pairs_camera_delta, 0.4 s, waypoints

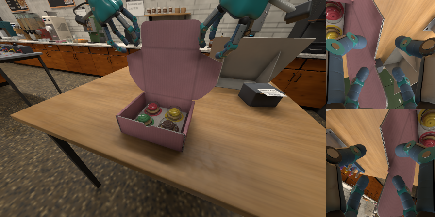R 139 -169 285, -12 36 92, -99 3 -14, 54, tips 0 -34 123, 34 0 123, 0 34 123, -34 0 123. L -109 -221 361, 43 49 76, -66 -41 63, 53, tips 0 34 123, 33 0 123, 0 -33 123, -33 0 123. Base. Head 5 36. Camera 1151, 0 -81 -58

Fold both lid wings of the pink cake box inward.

R: position x=-10 y=+29 z=+41 rotation rx=-1.2 ry=+4.0 rz=+9.7 grip=+1 thumb thumb_x=+0 thumb_y=+0 thumb_z=+0 index index_x=+0 index_y=+0 index_z=+1 middle middle_x=+0 middle_y=+0 middle_z=+1 ring ring_x=+0 ring_y=+0 ring_z=+0 | L: position x=+17 y=+37 z=+30 rotation rx=-4.5 ry=-5.0 rz=-8.2 grip=+1 thumb thumb_x=+0 thumb_y=+0 thumb_z=+0 index index_x=+0 index_y=+0 index_z=+0 middle middle_x=+0 middle_y=-1 middle_z=+0 ring ring_x=+0 ring_y=+0 ring_z=+0
